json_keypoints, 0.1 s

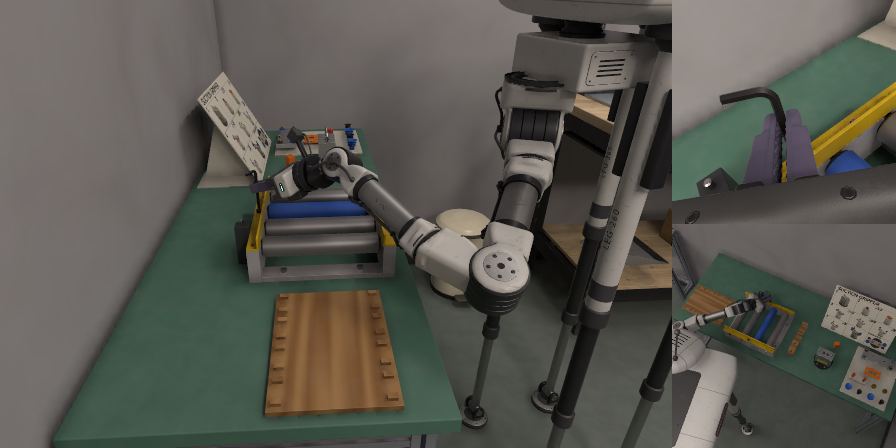R 778 -185 144, 72 -60 -36, -64 -77 0, 6. Base. Camera 846 779 553, -22 -86 -47, -97 25 -1
{"arm": {"points": [692.3, -113.3, 186.8, 786.5, -175.5, 144.1, 769.9, -195.3, 144.0]}, "base": [0.0, 0.0, 0.000]}

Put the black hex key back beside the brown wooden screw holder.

{"arm": {"points": [694.2, -115.3, 202.2, 785.6, -178.9, 156.3, 772.4, -194.5, 156.4]}, "base": [-0.1, 0.0, 0.000]}
